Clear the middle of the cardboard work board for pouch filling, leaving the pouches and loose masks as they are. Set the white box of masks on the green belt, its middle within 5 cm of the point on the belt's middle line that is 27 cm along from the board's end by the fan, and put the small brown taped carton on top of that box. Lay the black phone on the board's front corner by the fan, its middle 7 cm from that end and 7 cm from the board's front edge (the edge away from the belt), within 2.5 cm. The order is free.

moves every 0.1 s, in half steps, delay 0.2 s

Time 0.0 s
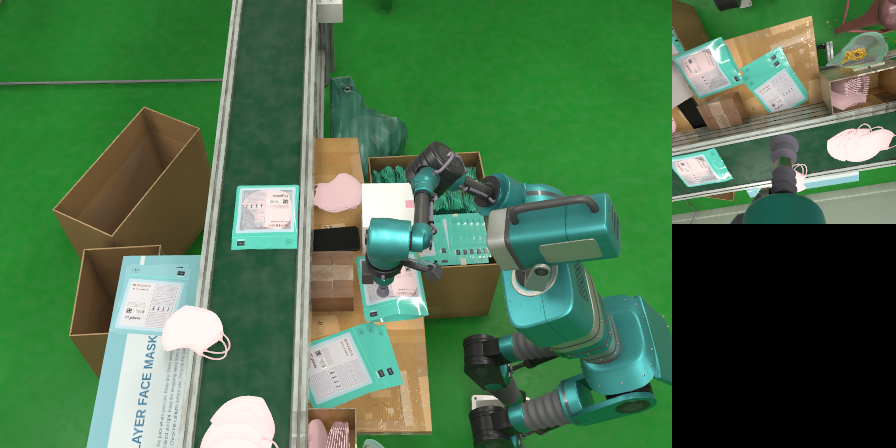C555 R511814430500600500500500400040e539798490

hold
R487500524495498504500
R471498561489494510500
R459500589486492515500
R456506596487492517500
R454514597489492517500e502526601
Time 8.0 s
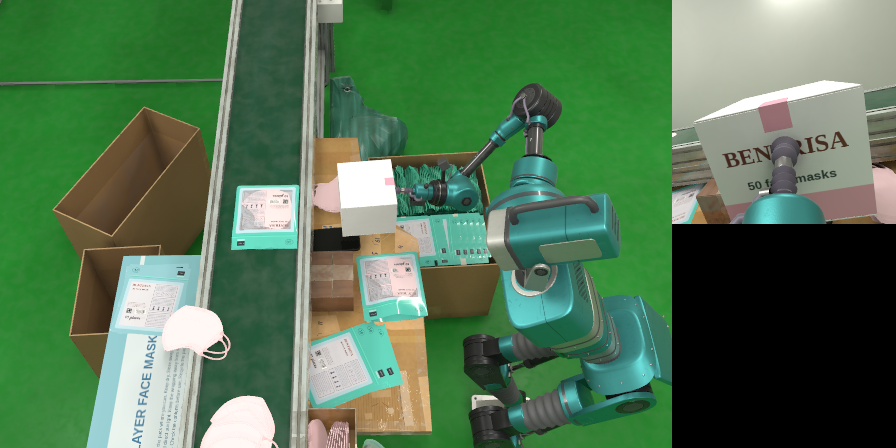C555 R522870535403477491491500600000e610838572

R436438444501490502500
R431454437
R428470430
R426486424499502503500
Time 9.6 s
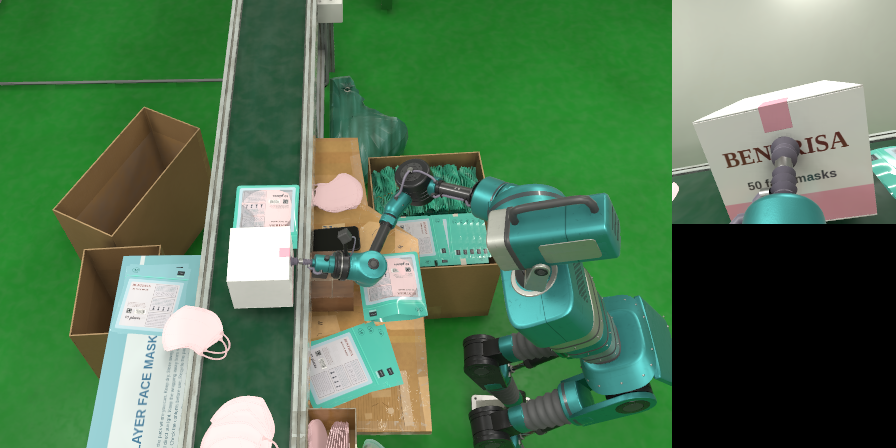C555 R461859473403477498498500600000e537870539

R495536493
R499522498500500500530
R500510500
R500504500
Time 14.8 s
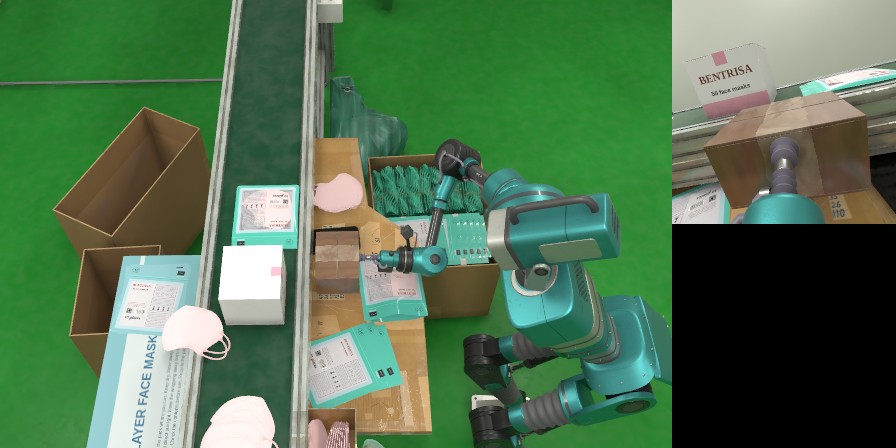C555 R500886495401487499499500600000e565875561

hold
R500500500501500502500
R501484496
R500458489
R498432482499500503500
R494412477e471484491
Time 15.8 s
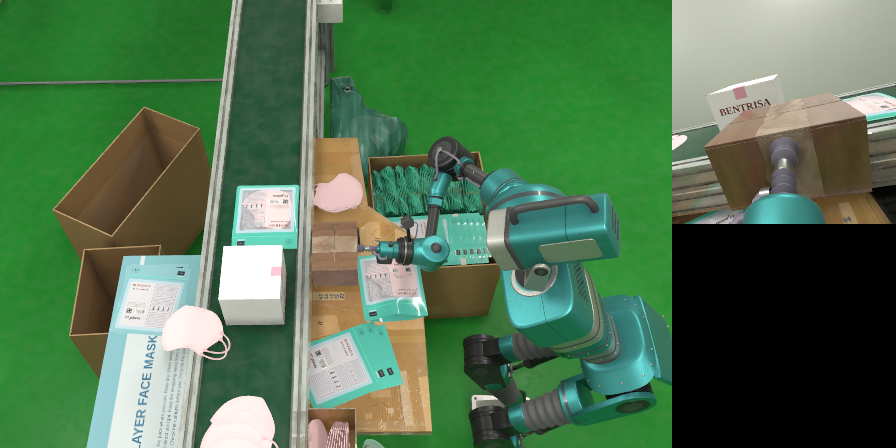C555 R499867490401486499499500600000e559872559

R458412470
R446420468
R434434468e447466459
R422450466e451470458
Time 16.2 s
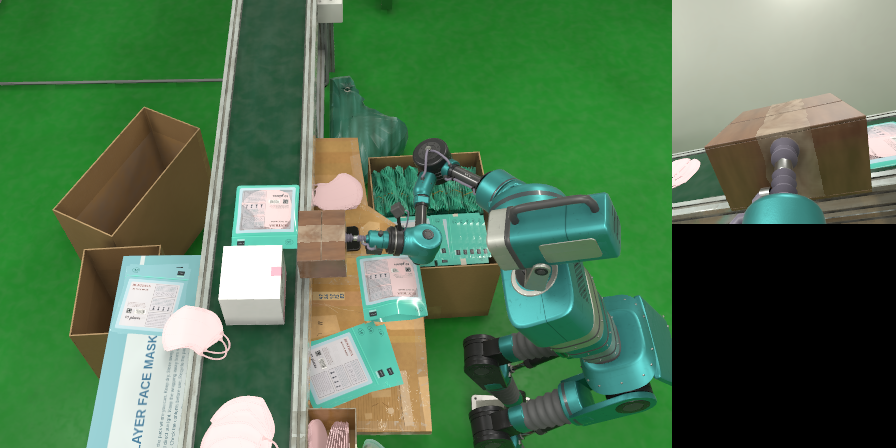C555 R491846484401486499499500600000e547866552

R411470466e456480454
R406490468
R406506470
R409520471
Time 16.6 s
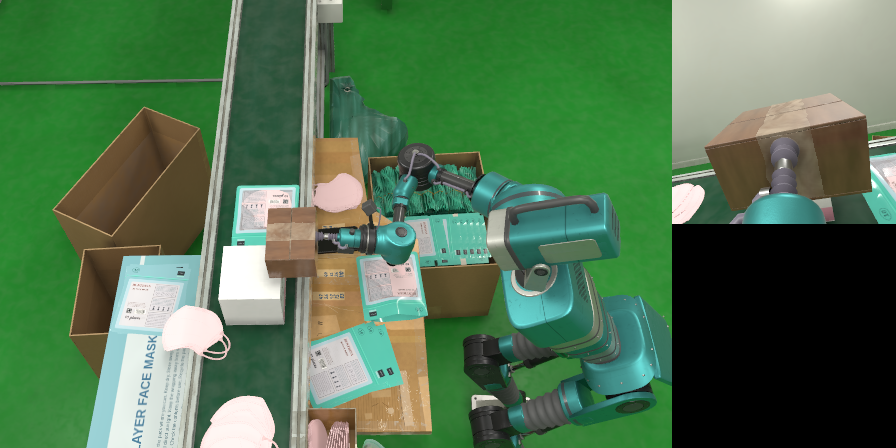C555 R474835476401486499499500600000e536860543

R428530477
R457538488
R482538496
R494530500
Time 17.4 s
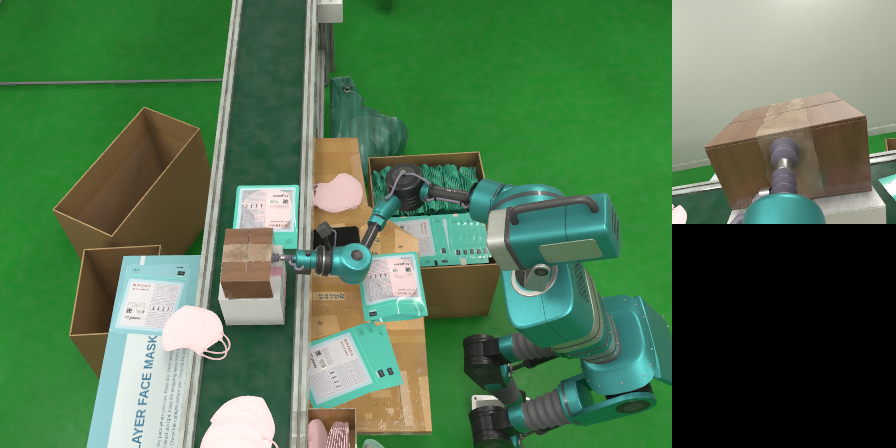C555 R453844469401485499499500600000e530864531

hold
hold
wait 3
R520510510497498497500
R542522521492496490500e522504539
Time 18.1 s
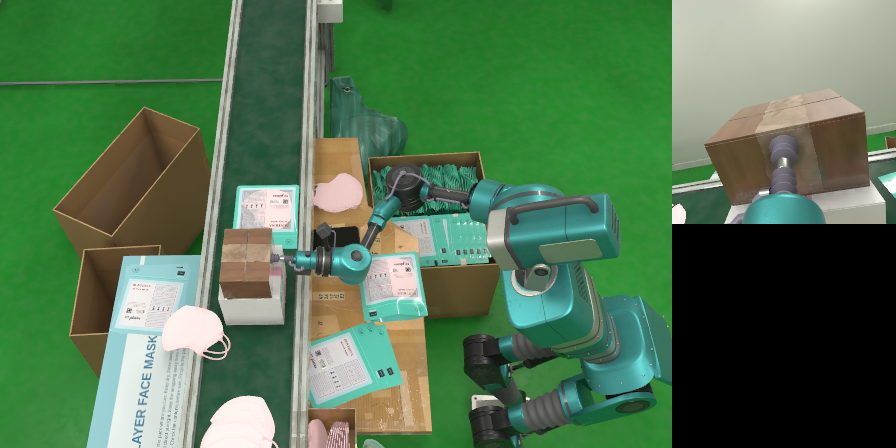C555 R453844469401485499499500600040e530864531

R558534532490494482500
R567544540486494478500
R570548547482496474500
R567552552480500469500
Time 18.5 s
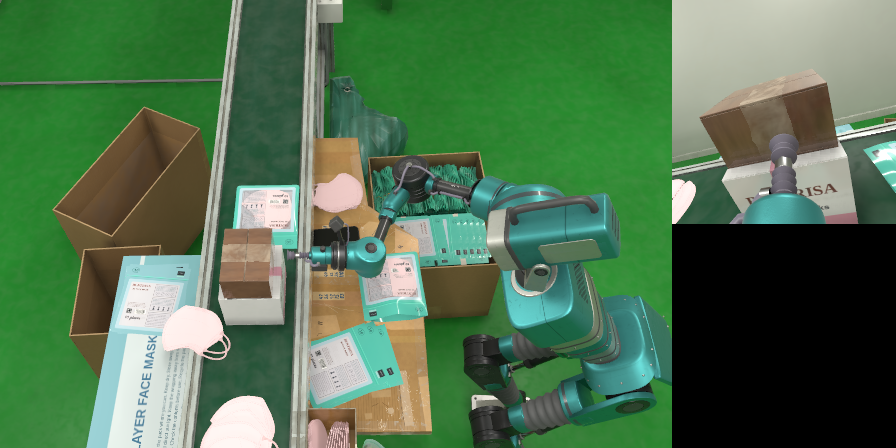C555 R463850474400495496496507600040e535865538

R561558557481504464500
R554560562480508461500
R544562563478512455500
R535562564479516452500e546478541
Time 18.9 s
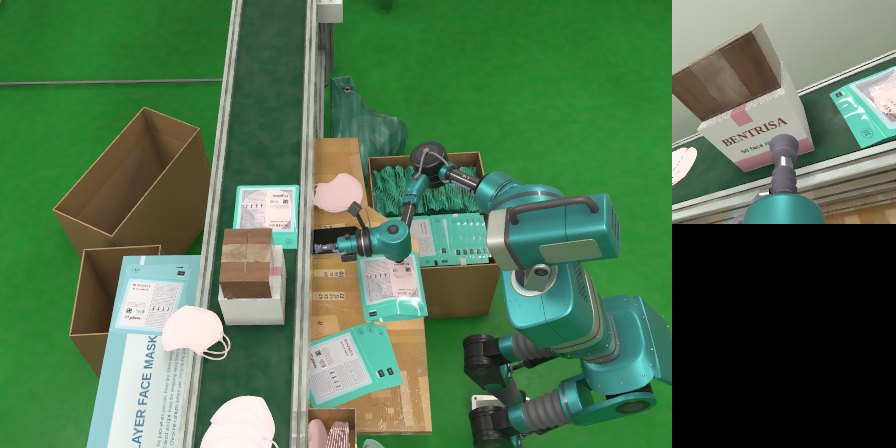C555 R477863487402519496501522598040e547868552

R525558563481520452500
R518556562481522452500
R513554559479524454500
R509552554480528456500
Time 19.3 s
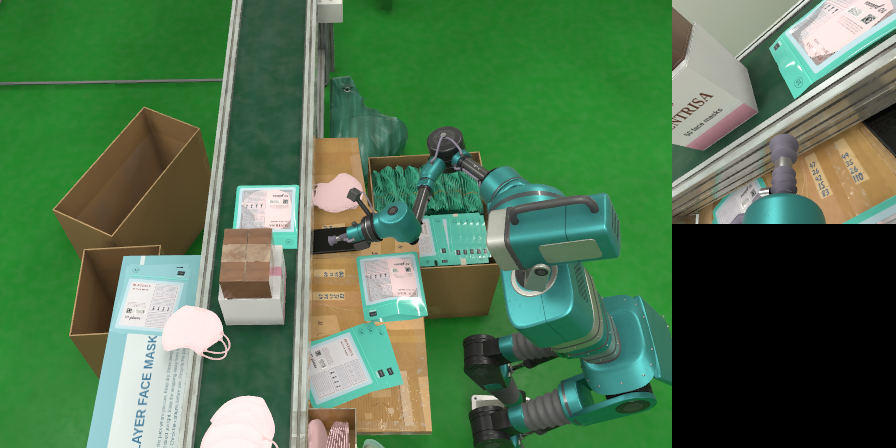C555 R484876501415553503523533591040e557864561

R505550551481532458500
R504546547480534461500
R503542544481536464500
R501542540481538464500
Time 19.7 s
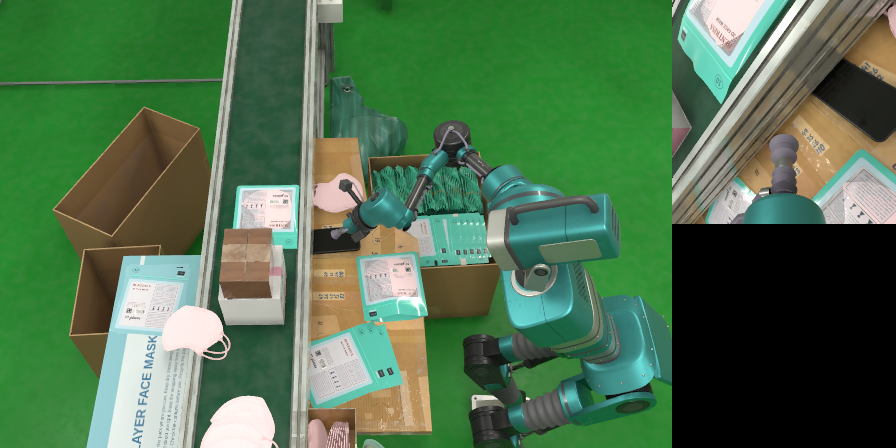C555 R486887513438578509554534577040e561862563

R501540538480540467500
R500538536482540468500
R499536532483542470500
R497532529483542470500e483500489
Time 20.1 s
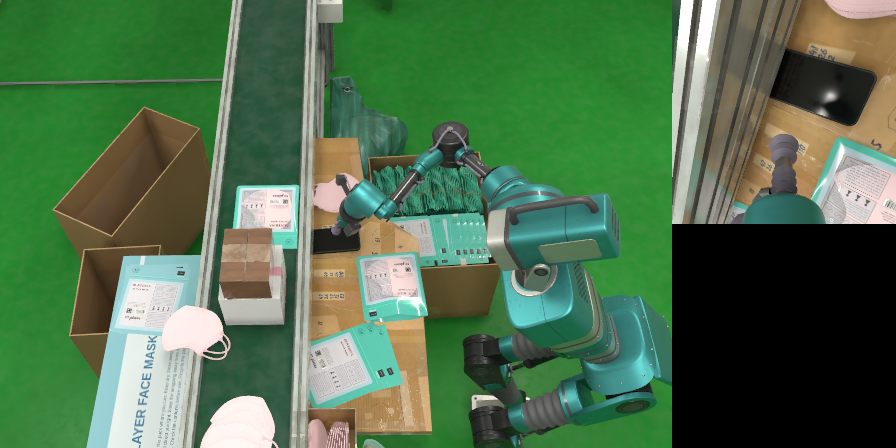C555 R486897522464593510581526552040e560862563

R497532529484542472500e481500488
R495530527484544474500e483506487
R495526523488538477500e483506487
R497520516490530482500
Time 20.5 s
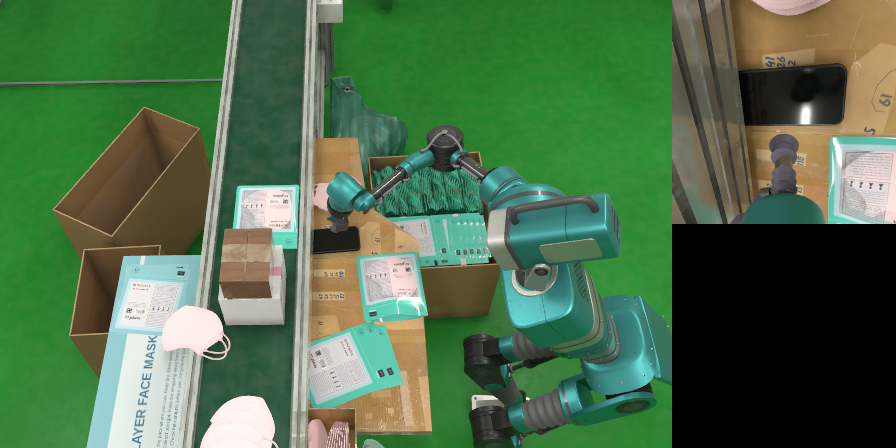C555 R486904529489599505598510519040e556862560

R499510509495516491500
hold
hold
R497528499500500500460
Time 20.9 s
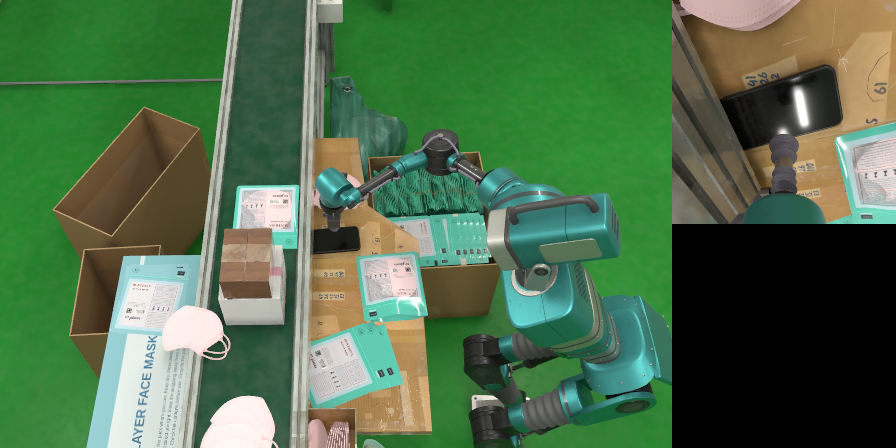C555 R485908532500600500600500501040e553863558

R496554499
R496558501
R496550501
R498538501501500502500
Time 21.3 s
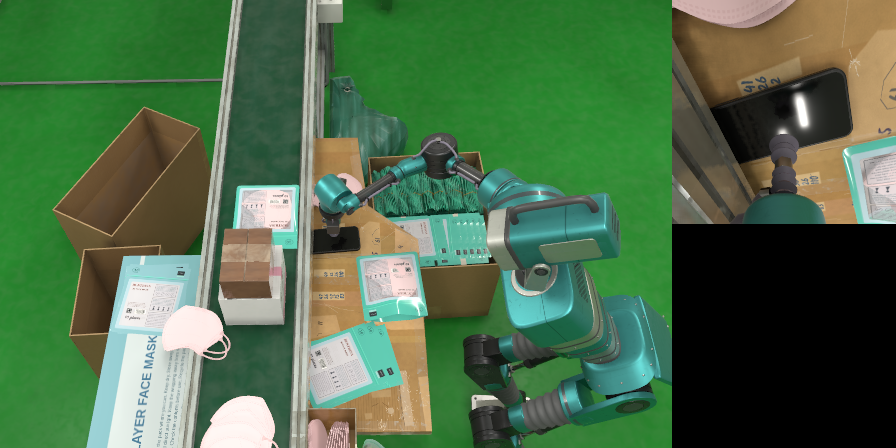C555 R484915532500600500600500501000e553866557

R500524500
R500510500
R500506500
hold
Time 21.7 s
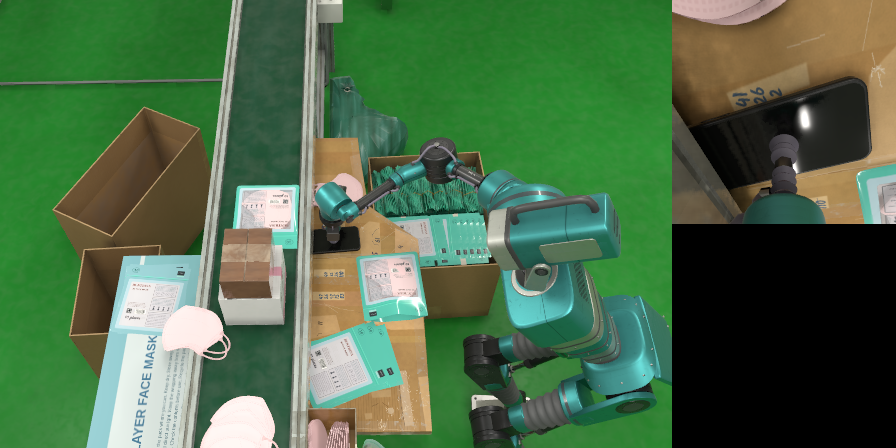C555 R484922532500600500600500501000e553869556

hold
R511502500
R523498500
R540496500
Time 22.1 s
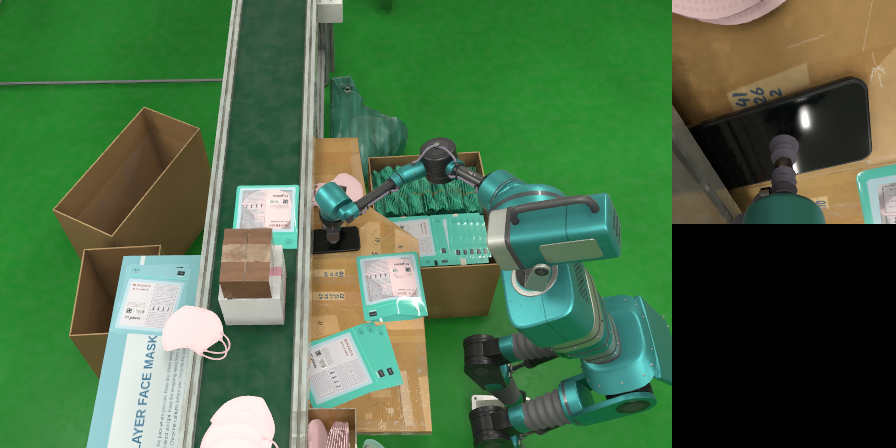C555 R484922532500600500600500501000e553869556

R551494501
R553488500
R551480501
R534462501
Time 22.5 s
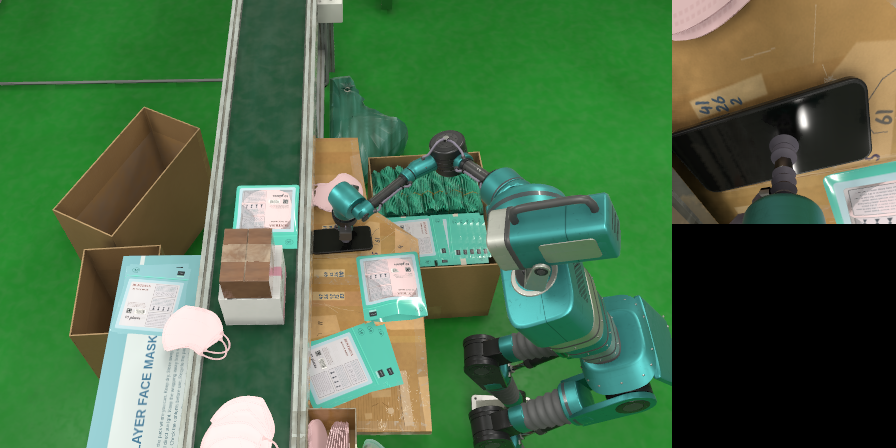C555 R494921532500600500600500501000e559868561

R517448500
R506448500
R504456499
R502474499
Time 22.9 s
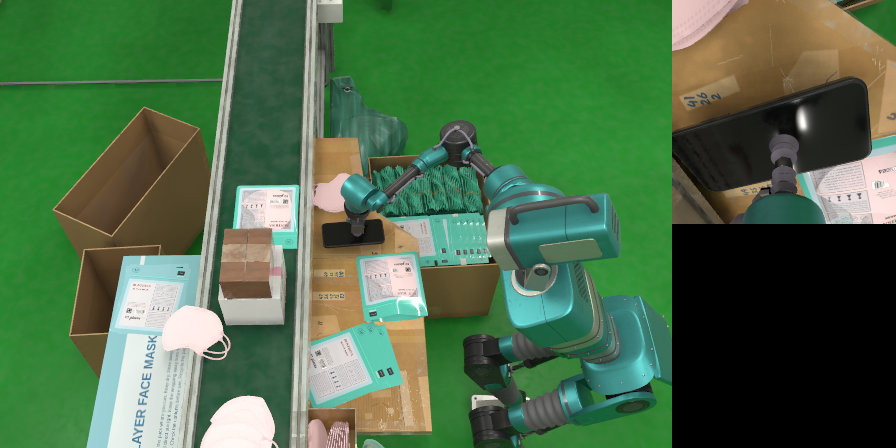C555 R500912532500600500600500501000e565863565

hold
hold
hold
hold
hold
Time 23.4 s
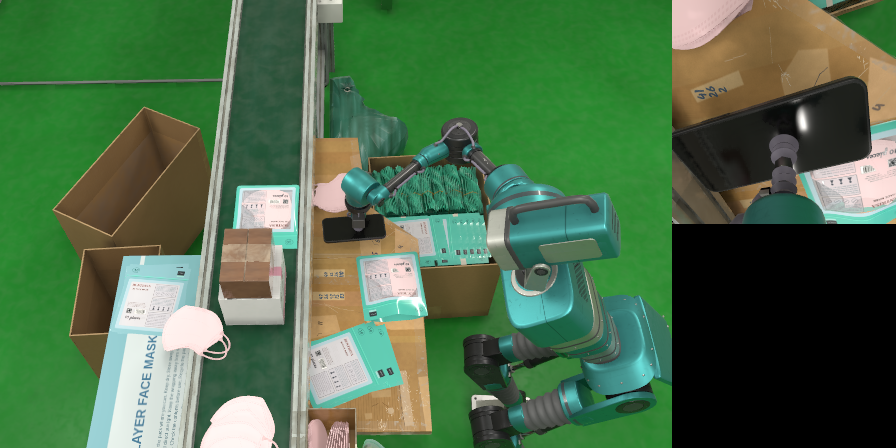C555 R501908532500600500600500501000e566861566

hold
R500500500
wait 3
R506498468500498500500e490500495
R514496433500496500500e482502492
R520496412500496500500
R522498401500494500500
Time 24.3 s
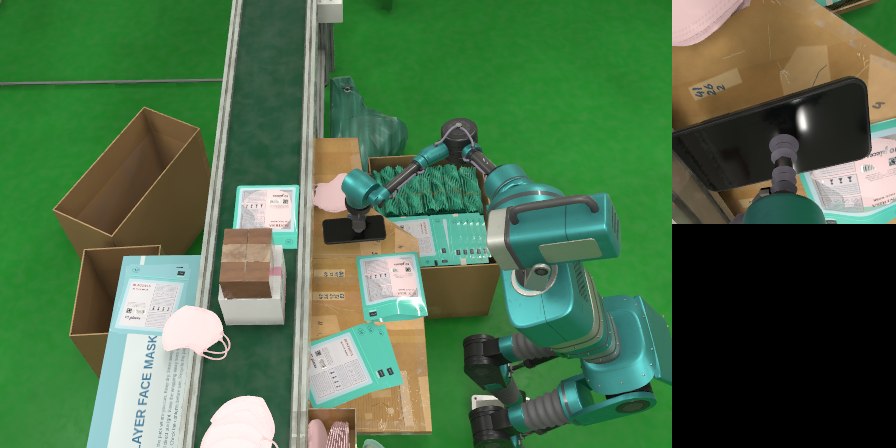C555 R501908529500600500600500501000e565862565

R524498394500494500500
R524498394500494500500
R524500394499494498500
R523500392497494499500e445522447
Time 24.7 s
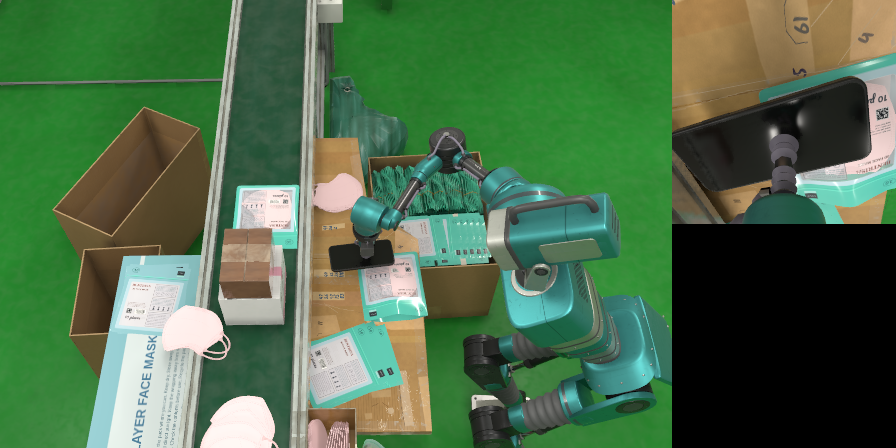C555 R506908508500600500600500505000e557866560

R523498392498494501500e445520441
R524500394500494500500e446526432
R522502395500494500500e446520426
R522500395e443496425
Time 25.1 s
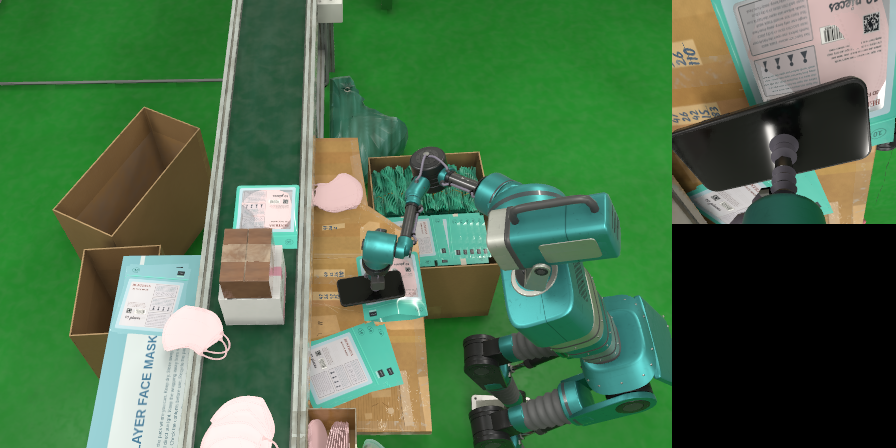C555 R512908484500600500600500510000e545871548

R524500394498496501500e448494419
R524502394498494501500e454494412
R524502394500494500500e457484409
R524502394500494500500
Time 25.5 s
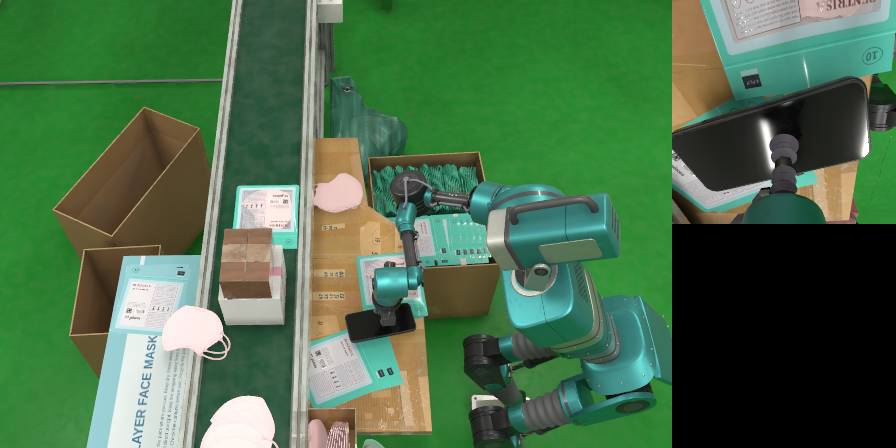C555 R517908460500600500599500513000e533873530

R524502394498494501500
R523506396498494501500
R521524403498494501500
R519542417500494500500
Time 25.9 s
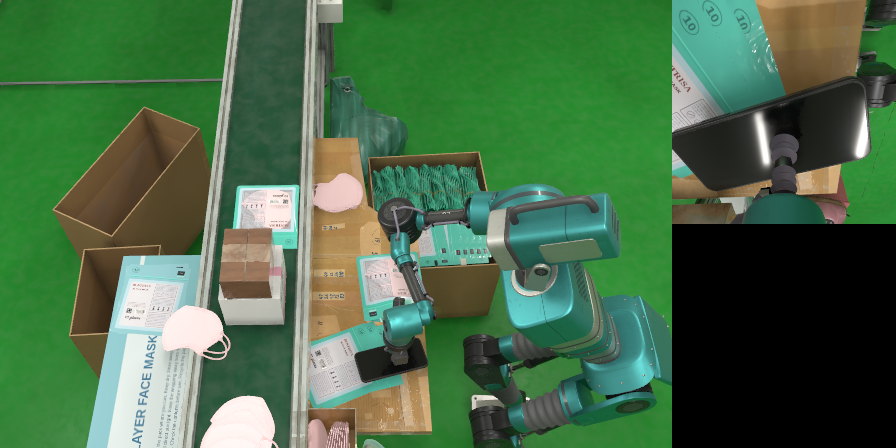C555 R523909436500600501598500518000e525872508

R511548447
R505548477
R502536495
R500522500498500501530
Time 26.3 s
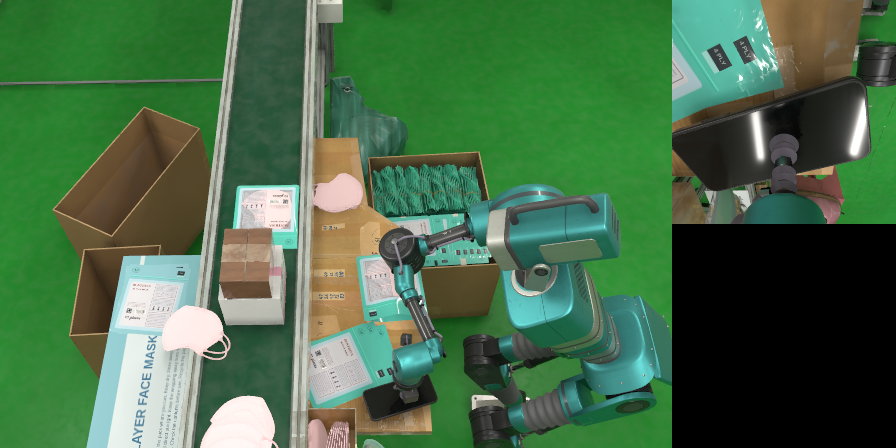C555 R526917418500600501598500522000e527876490

hold
R499508503
hold
hold
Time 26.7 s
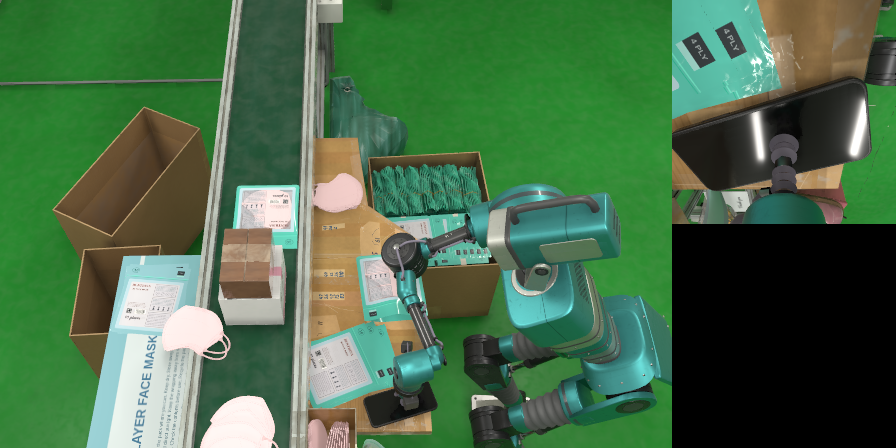C555 R527922417499600500598501522000e528878490

hold
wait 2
R500478500
R500452500
R500424500e484460497
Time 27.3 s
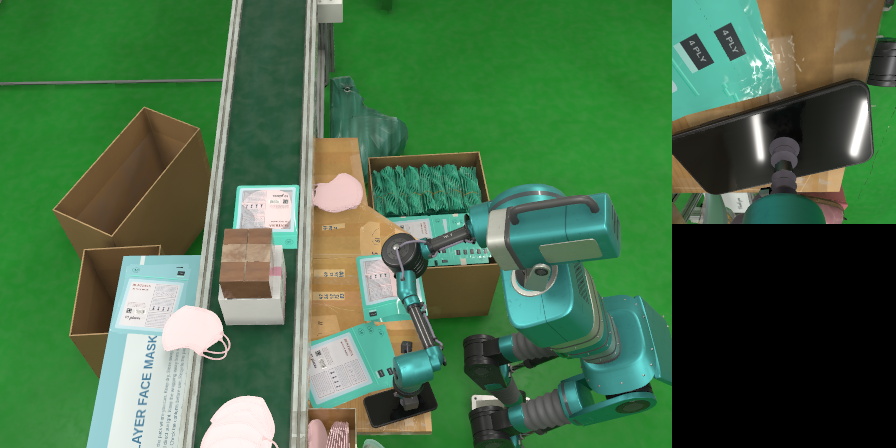C555 R527923417499600500598501522040e528879490

R500408500e476436498
R500414500e478428497
R500432500e484436497
R500462500e491460499
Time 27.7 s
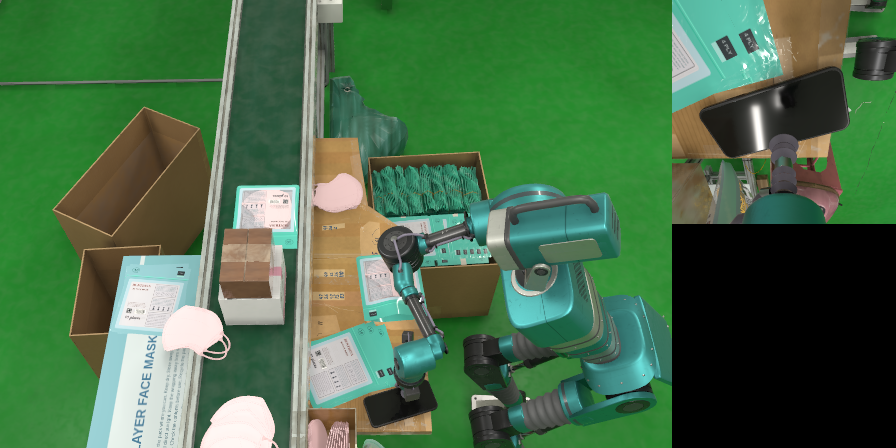C555 R527907417499600500598501522040e524870490

hold
hold
hold
hold
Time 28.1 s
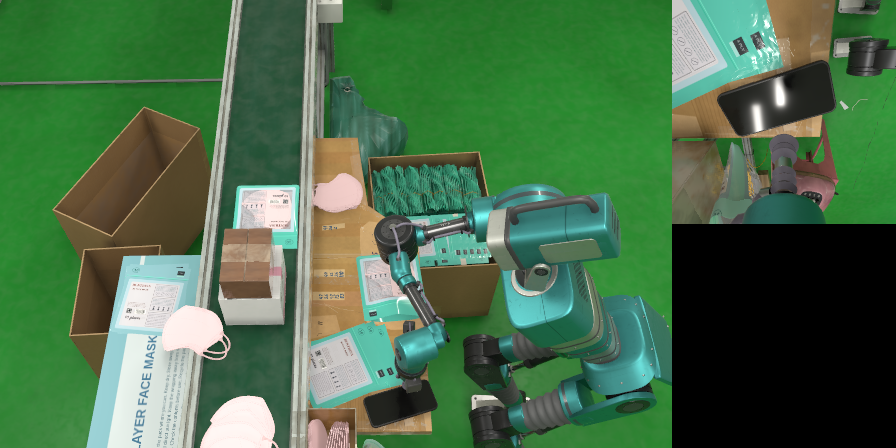C555 R527898417499600500598501522040e522860490

hold
hold
hold
hold
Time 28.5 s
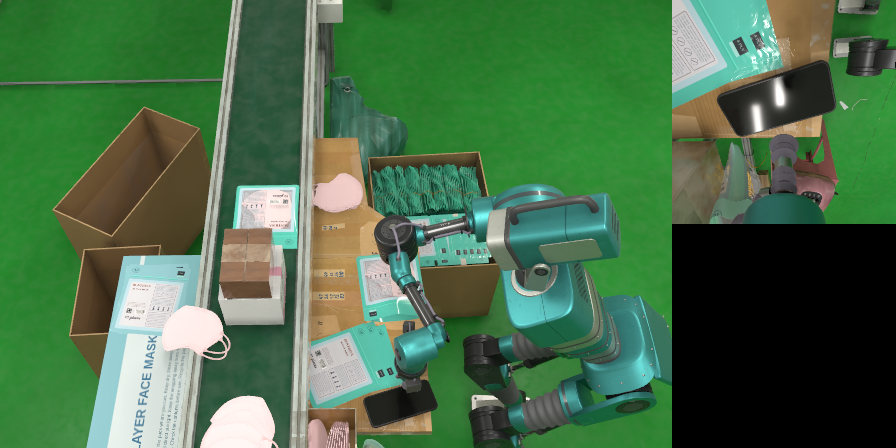C555 R527898417499600500598501522040e522861490

hold
hold
hold
hold
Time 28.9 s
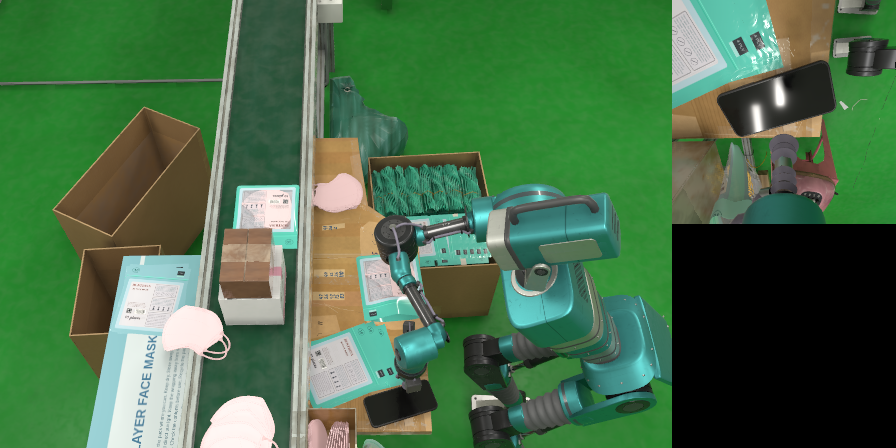C555 R527898417499600500598501522040e522861490

done
